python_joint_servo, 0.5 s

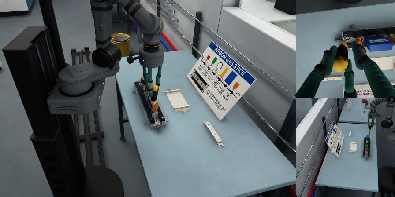R joints -34 56 -5 134 -16 60 -90, 390 6 223, 1 -1 -100, -78 62 -1, 37. Torso joints 788. Base. Camera 384 -911 846, -1 81 -59, 100 1 0
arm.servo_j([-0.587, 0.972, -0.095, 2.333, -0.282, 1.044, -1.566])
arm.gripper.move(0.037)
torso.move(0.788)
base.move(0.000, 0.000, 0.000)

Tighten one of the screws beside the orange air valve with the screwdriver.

arm.servo_j([-0.474, 0.819, -0.143, 2.376, -0.282, 1.046, -2.585])
arm.gripper.move(0.028)
torso.move(0.787)
